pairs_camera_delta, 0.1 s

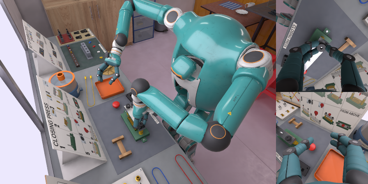R -172 -63 970, -34 94 -9, -90 -29 33, 45, tips 0 -31 145, 12 30 146, -12 30 147. L 12 149 849, 1 71 71, -46 63 -62, 15, tips 0 17 145, 12 -15 146, -12 -15 147. Base. Camera 809, -1 -70 -71

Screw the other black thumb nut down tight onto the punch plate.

R: position x=+0 y=+0 z=+0 grip=+1 thumb thumb_x=+0 thumb_y=+1 thumb_z=+1 index index_x=+0 index_y=+0 index_z=+0 middle middle_x=+0 middle_y=+1 middle_z=+0 | L: position x=+0 y=-1 z=-1 rotation rx=+0.6 ry=+18.9 rz=+18.6 grip=-14 thumb thumb_x=+0 thumb_y=-22 thumb_z=-11 index index_x=+0 index_y=+17 index_z=-7 middle middle_x=+0 middle_y=+17 middle_z=-7
